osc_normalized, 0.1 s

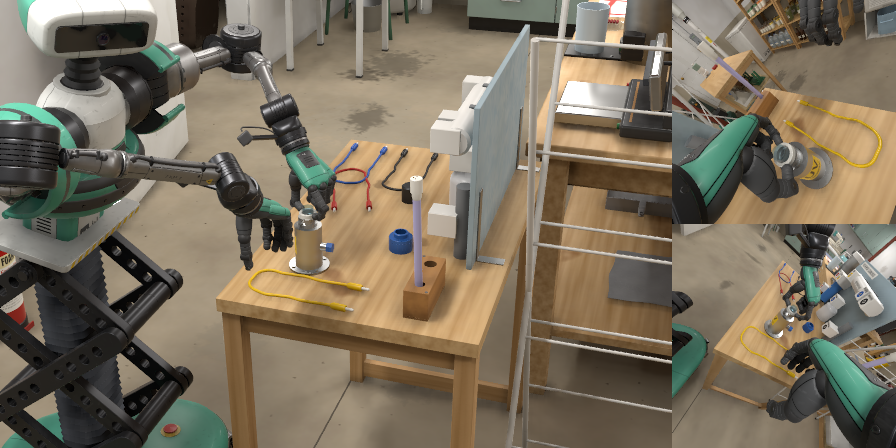R 437 -70 918, 1 -1 -100, 12 99 -1, 59, tips 15 10 124, 21 84 125, 4 84 125, -12 85 122, -27 84 111. L 440 172 871, 0 -1 -100, -86 51 -1, 18, tips 17 -24 106, 17 -69 108, 6 -45 63, -10 -42 56, -22 -41 51. Base. Camera 1074 -1441 1760, -30 83 -46, 94 33 -2

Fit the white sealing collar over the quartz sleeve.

[0.000, 0.000, 0.000, 0.000, 0.000, 0.000, -0.23, 0.000, 0.000, 0.000, 0.000, 0.000, 0.000, 0.000, 0.000, 0.000, 0.000, 0.000, 0.000, 0.000, 0.000, 0.000, 0.001, 0.000, 0.010, 0.000, 0.000, 0.000, 0.60, 0.003, 0.006, 0.000, 0.000, -0.010, 0.000, 0.000, 0.000, 0.000, 0.002, 0.006, 0.003, 0.000, 0.000, 0.000, 0.000, 0.000, 0.000]
